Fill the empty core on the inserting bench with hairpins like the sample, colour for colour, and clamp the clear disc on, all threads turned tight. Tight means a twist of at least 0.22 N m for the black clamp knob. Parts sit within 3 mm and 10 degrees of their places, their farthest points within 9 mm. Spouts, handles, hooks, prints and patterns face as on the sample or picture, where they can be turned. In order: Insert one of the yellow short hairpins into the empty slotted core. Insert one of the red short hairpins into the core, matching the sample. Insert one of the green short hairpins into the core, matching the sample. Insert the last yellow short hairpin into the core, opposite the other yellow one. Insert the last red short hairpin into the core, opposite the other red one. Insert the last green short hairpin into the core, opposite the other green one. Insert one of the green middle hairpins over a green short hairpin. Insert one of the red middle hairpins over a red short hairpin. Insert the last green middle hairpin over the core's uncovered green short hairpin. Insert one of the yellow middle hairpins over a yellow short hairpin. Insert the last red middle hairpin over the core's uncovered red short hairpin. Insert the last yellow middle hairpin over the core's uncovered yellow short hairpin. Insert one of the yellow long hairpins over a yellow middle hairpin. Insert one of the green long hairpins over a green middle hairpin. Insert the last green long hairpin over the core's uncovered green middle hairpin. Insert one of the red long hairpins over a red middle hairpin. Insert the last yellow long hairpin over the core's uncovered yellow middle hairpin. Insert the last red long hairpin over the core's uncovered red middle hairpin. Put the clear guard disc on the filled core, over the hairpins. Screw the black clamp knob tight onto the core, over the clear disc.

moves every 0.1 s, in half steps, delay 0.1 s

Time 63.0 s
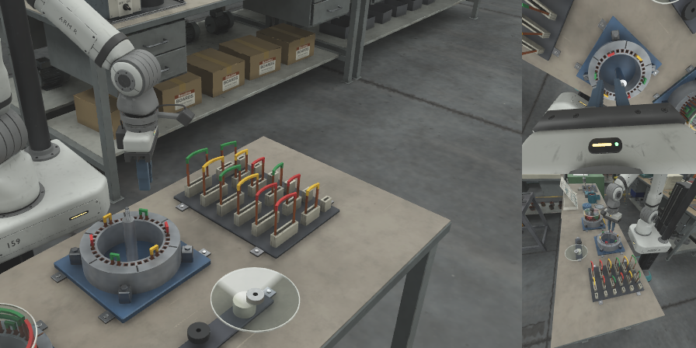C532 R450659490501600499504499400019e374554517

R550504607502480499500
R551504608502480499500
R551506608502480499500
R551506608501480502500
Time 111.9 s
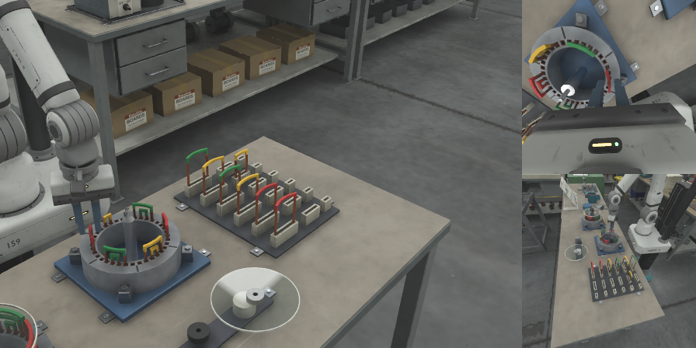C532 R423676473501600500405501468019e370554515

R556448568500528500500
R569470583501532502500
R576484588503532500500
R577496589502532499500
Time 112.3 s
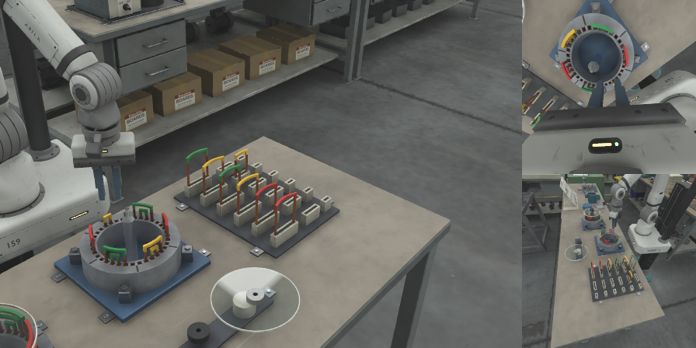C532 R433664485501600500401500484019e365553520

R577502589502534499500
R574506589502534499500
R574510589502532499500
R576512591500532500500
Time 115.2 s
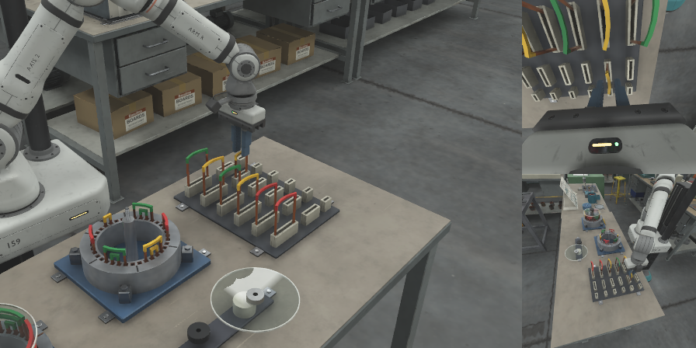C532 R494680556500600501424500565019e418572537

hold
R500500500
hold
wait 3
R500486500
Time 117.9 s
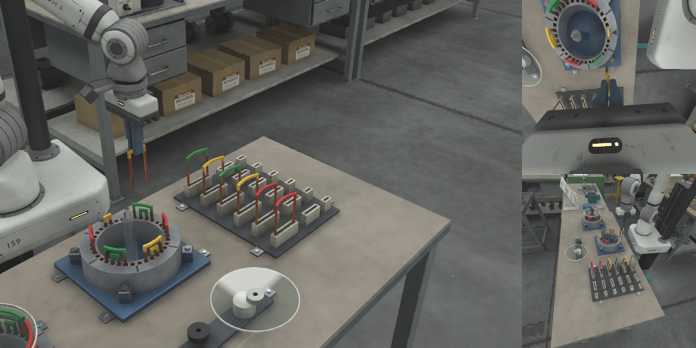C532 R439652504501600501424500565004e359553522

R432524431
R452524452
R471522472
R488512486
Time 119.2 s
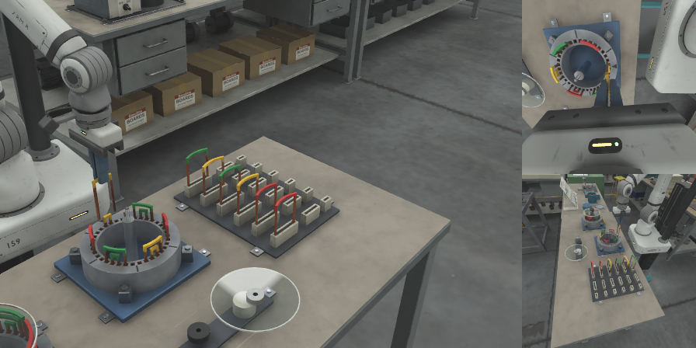C532 R426661491500600500424500565004e355554525

R500534500
R500526500
R498526501
R497532500
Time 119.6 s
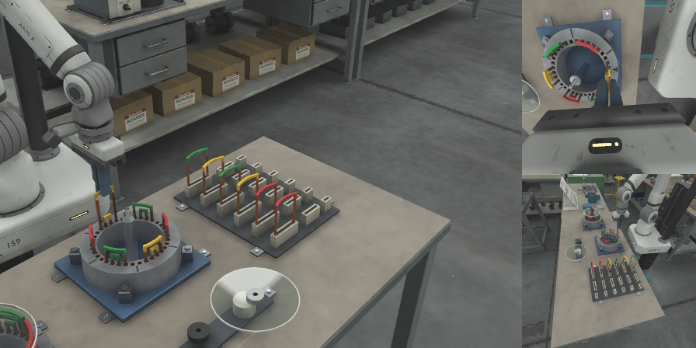C532 R426668491501600500424500565004e359553523

R499546498501500502500
R499556498
R499556498
R499544498
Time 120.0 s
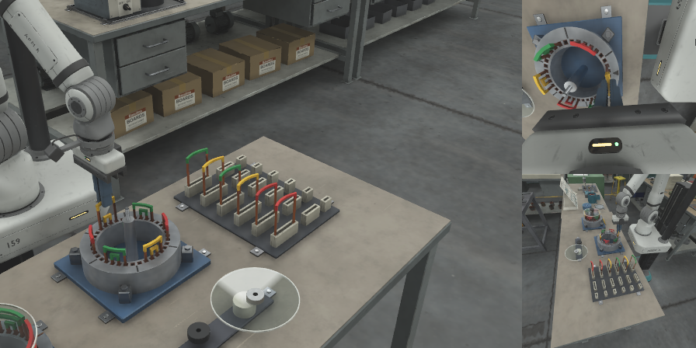C532 R426676491500600501424500565004e366553520

R497526500
hold
hold
hold
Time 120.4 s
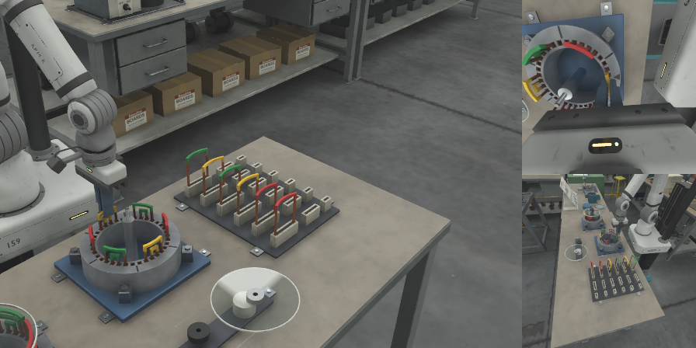C532 R426680491501600501424500565004e370554518

R499508498500500500515
hold
hold
R500502500
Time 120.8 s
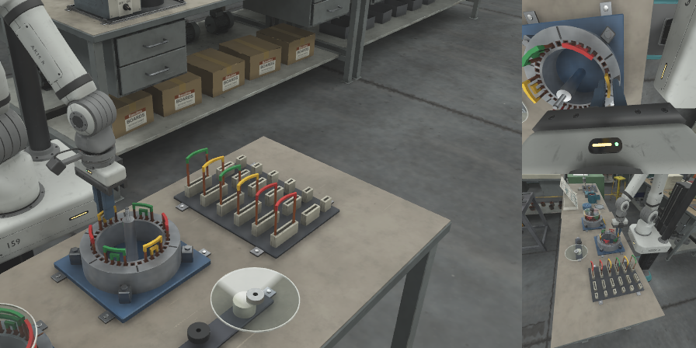C532 R426682491501600501424500565017e370554518

R498496501
R500486500
R504474502
R513452513
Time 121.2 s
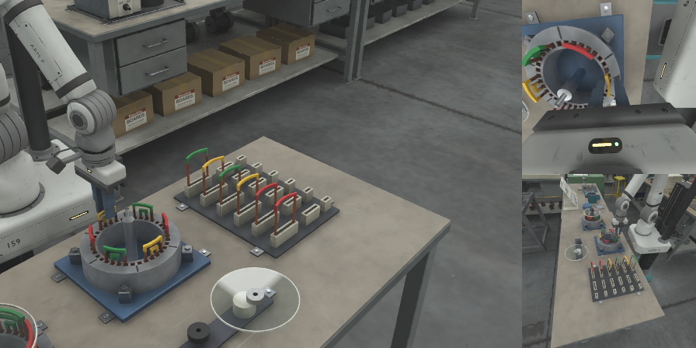C532 R426680491501600501424500565019e369554518

R526438525
R547440544
R563454560
R575470571
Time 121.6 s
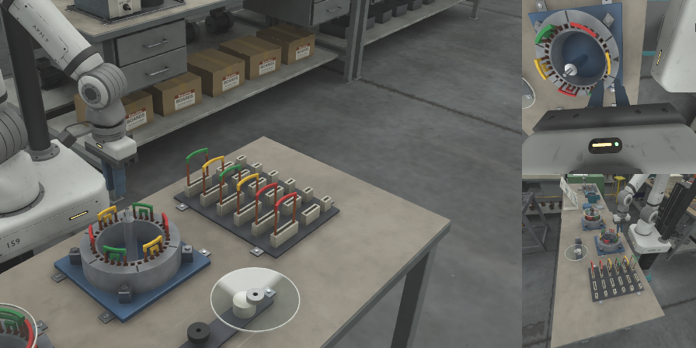C532 R433669497501600500424500565019e363553521

R577482574
R577492576500502500500
R578498575
R578502575
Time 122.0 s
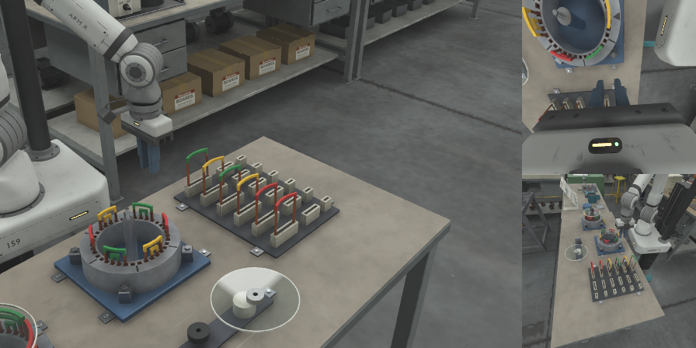C532 R448665512500600500425500566019e371554521

R578504575
R578506575
R578508575
R573512569
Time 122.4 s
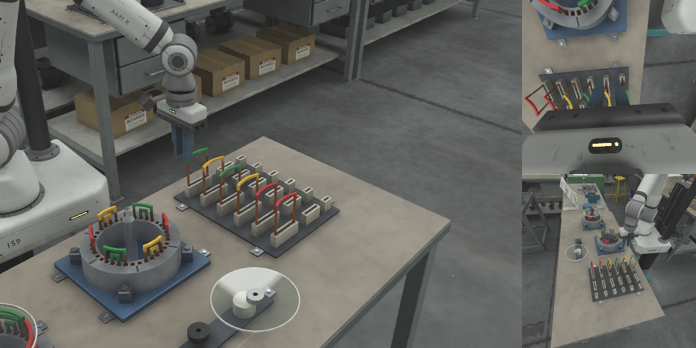C532 R464665528500600500425500566019e385556523

R564514561
R546516542
R526516525
R511510509
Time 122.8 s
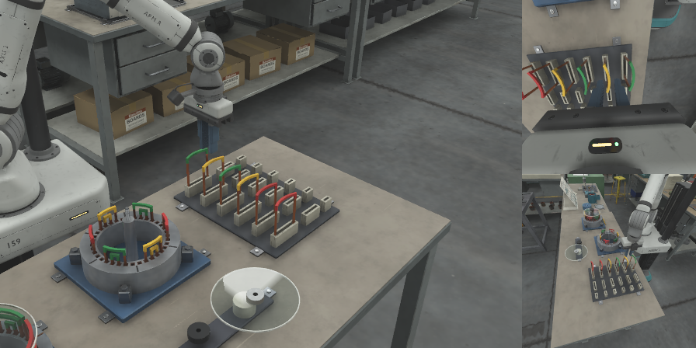C532 R476668539500600500425500566019e398560527

hold
hold
hold
R500508500
R500518500
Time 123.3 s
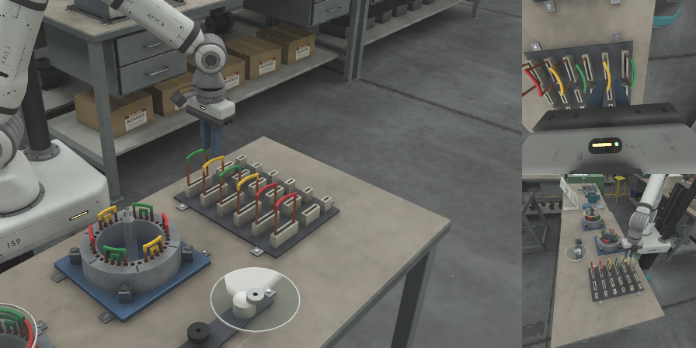C532 R477669539500600500425500566019e399561528

R498530501
R500536500
R498532501
R500524500500500500481
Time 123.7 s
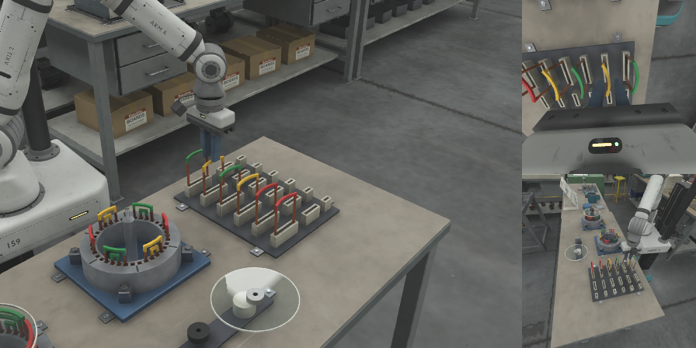C532 R477675539500600500425500566019e402562528

R500514500
hold
R500502500
hold
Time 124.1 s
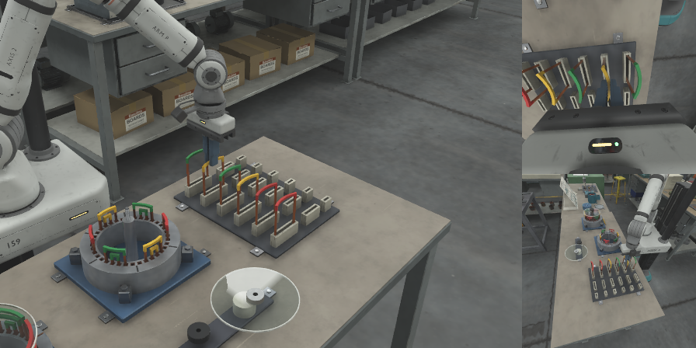C532 R477678539500600500425500566005e404563529

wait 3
R500486500
R500468500
R500438500
R493416495
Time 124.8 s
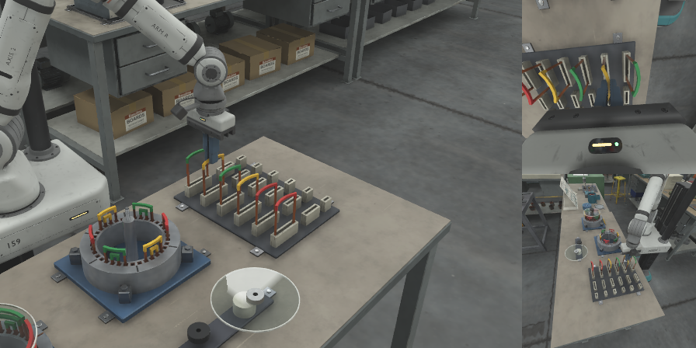C532 R477675539500600500425500566004e402563528

R474412475
R450422453
R432442434
R423458426
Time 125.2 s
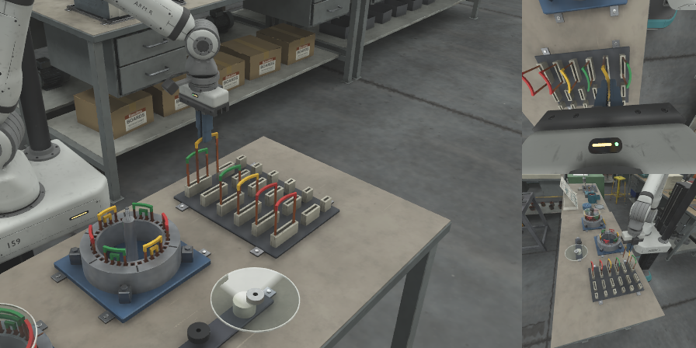C532 R472659535501600501425500566004e390558525

R419472422
R416480419500500503500
R414484418
R414488418
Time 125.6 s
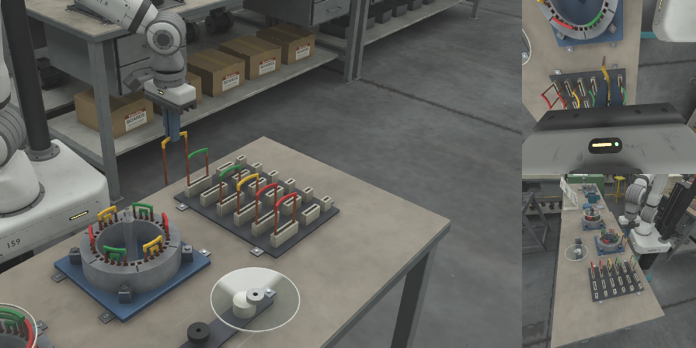C532 R455652519501600501425500566004e372554522

R414490418
R415492417
R421496420
R427500428500498503500
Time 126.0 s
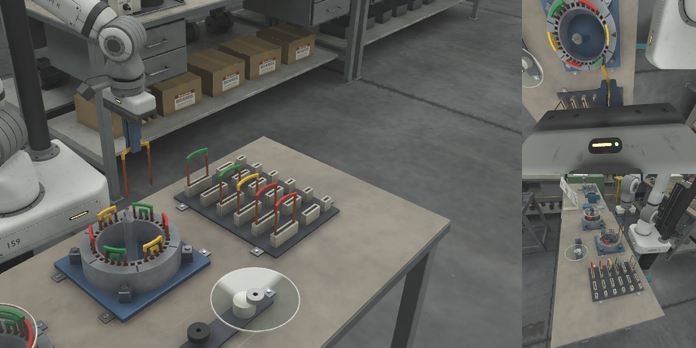C532 R438650503500600501425499566004e356554523

R445506447
R467512467
R486510486
hold
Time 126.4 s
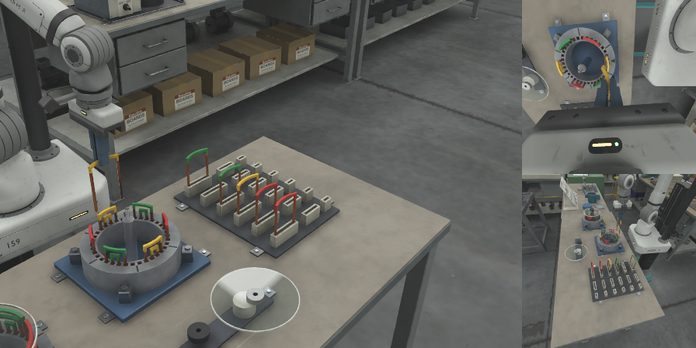C532 R426651492500600501424499565004e351554527

R499500498
hold
R502502499
R500510500
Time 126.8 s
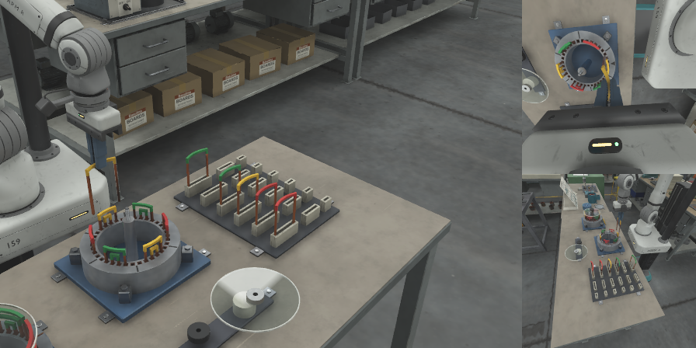C532 R426651491499600501424499565004e351554527

R500524500502502499500
R502540499
R500552500
R500546500
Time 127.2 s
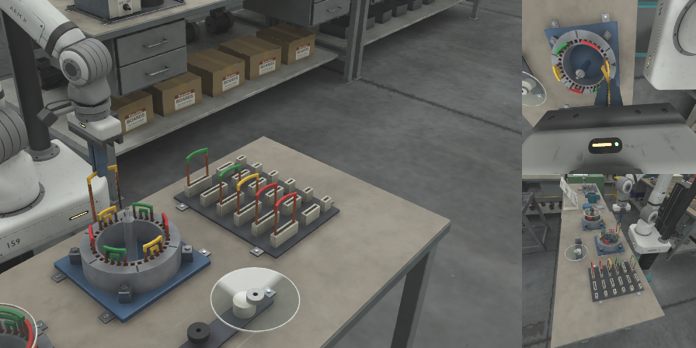C532 R426657491500600502425499566004e353554526

R498534501
R500524500
R500522500
R500526500
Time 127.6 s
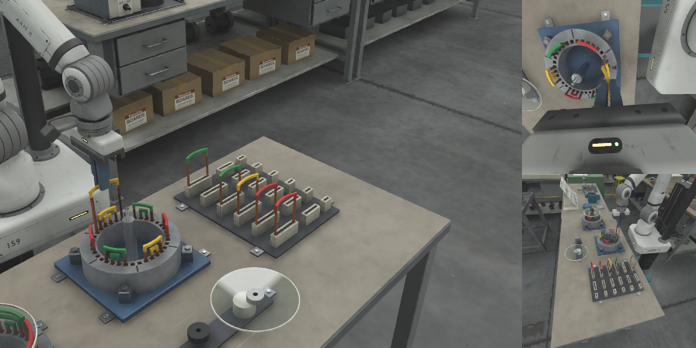C532 R426664491500600502425499566004e357553524

R500536500
R500548500
R500554500
R497548500
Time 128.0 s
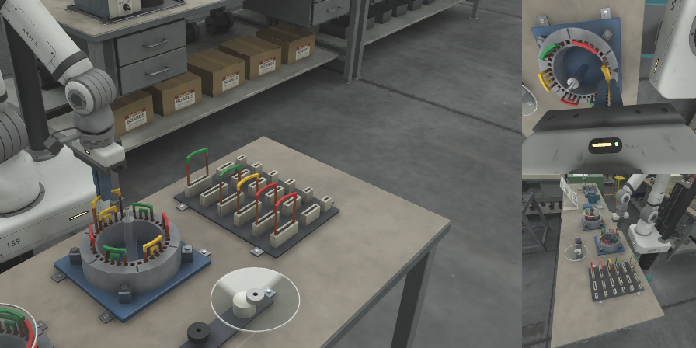C532 R426672491500600501425499566004e362553522

R497536500
R497522500
hold
hold
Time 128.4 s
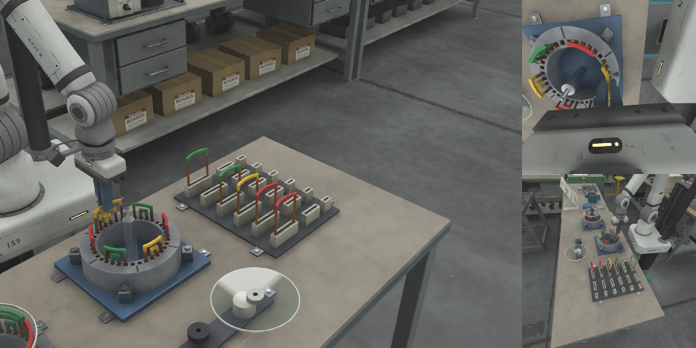C532 R426677491500600501425499566004e367554519

R499508498501500502515
hold
hold
R499508498498500501500
hold
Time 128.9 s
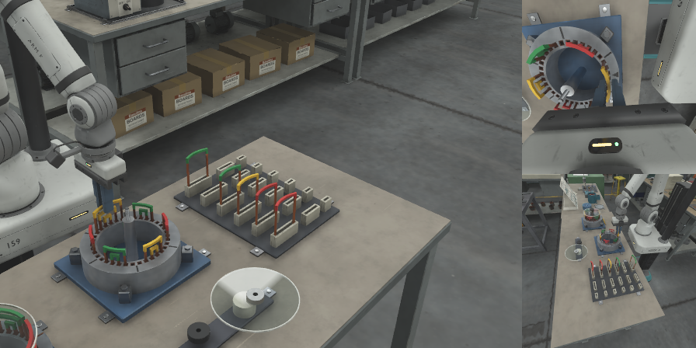C532 R426678491500600502425498566015e368554519

hold
R500496500
R501488502
R503474503
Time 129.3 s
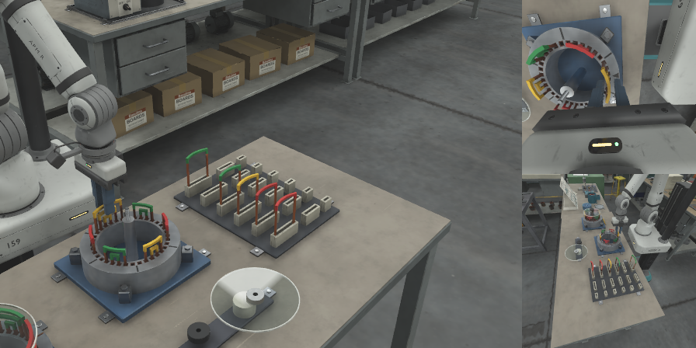C532 R426678491499600501425499566019e368554519

R510452515
R523438530
R538444554
R550460573
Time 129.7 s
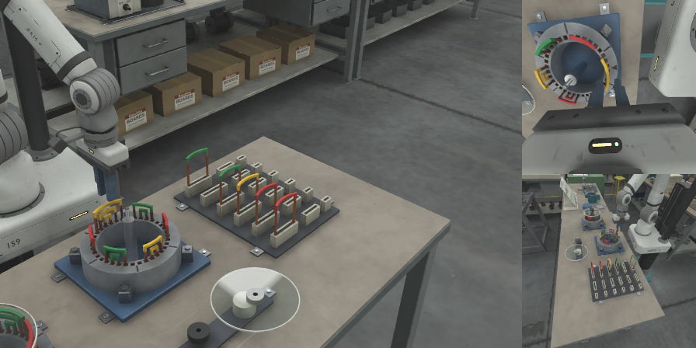C532 R428669494499600501425499566019e362553522

R559476583
R563486588502500499500
R563496588500500497500
R562504589
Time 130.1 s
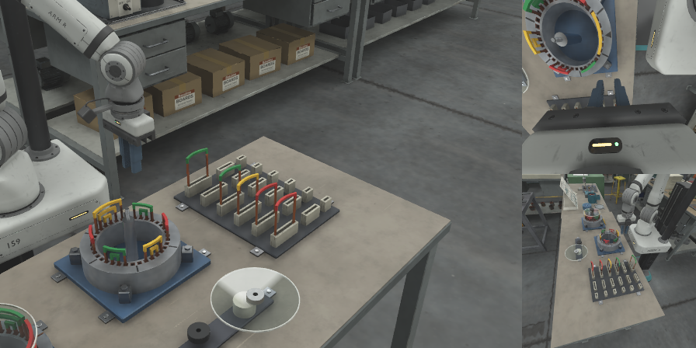C532 R439663510499600501425499566019e364553522

R562508589
R564510590
R564512590
R562514589
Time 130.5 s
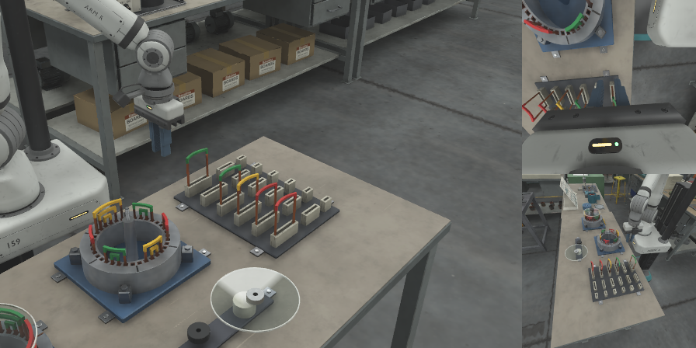C532 R452664528500600500425500566019e375554523

R558516582
R552520571
R537520550
R520518530
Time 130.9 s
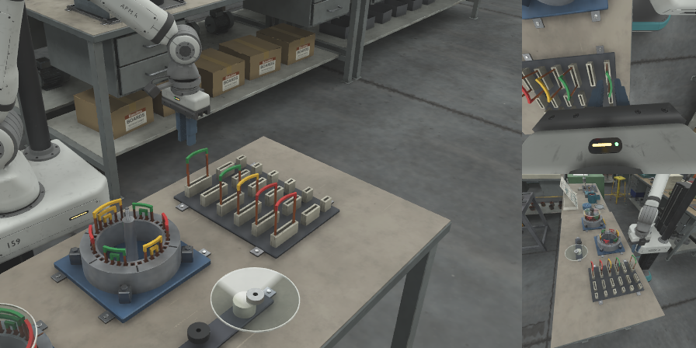C532 R464666544500600500425500566019e388557528

R507510512
R503504503
R500502500499500498500
hold
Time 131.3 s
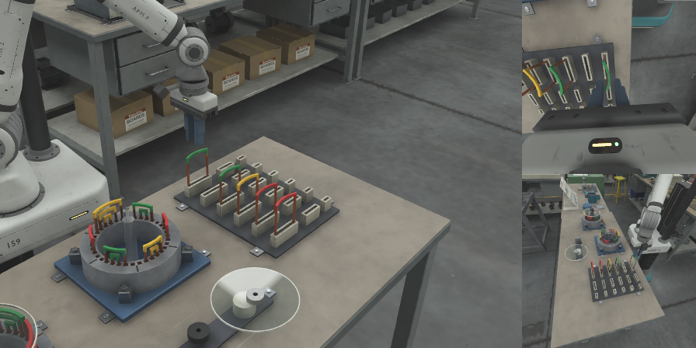C532 R466669549500600501425499566019e392559530

hold
R500508500
R500516500
R500530500
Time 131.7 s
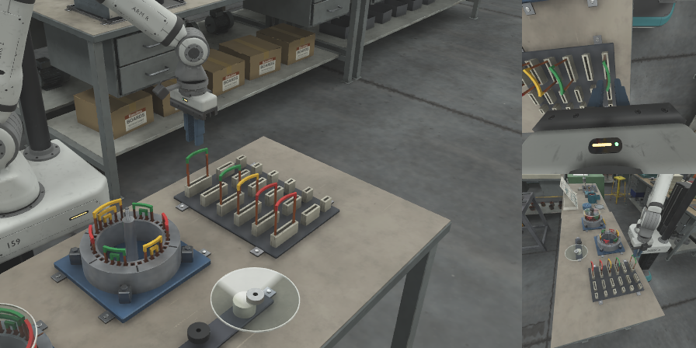C532 R466670548501600500425500566019e392559530

R500536500
R500534500
R500524500500500500481
R500514500
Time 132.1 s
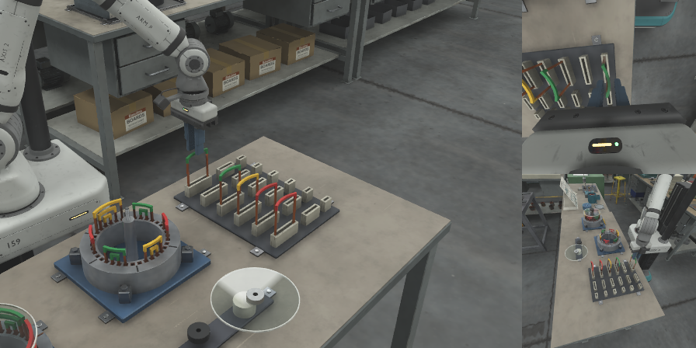C532 R466676548500600500425500566019e396560531

hold
hold
hold
hold
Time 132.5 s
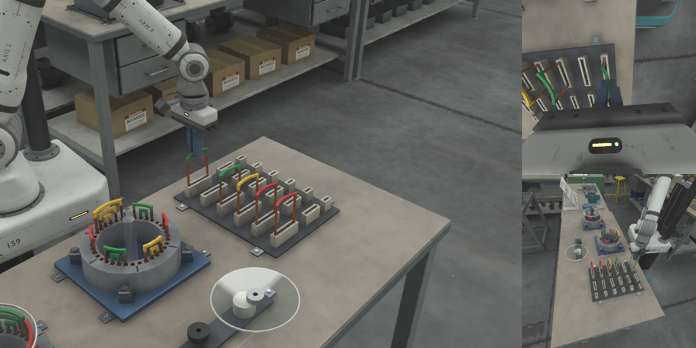C532 R467678548501600500425500566004e397561531

hold
R500486500
R500470500
R499440498
R497420497500498500500
R492420481500486500500
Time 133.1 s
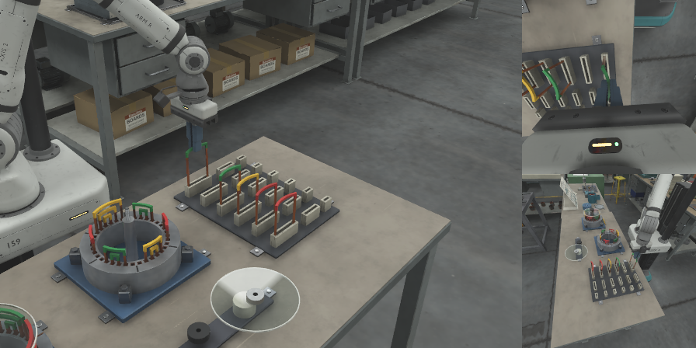C532 R466672548500600500425500566004e394559530

R488436463500474500500
R485454450500466500500
R483468449500462500500
R482476447498460501500
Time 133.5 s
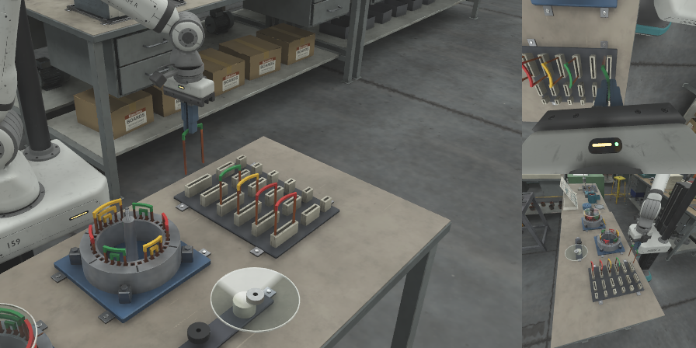C532 R464658542501600501415500553004e384556527

R482480447498460501500
R481484446498462501500
R479486444500462500500
R481486443500460500500
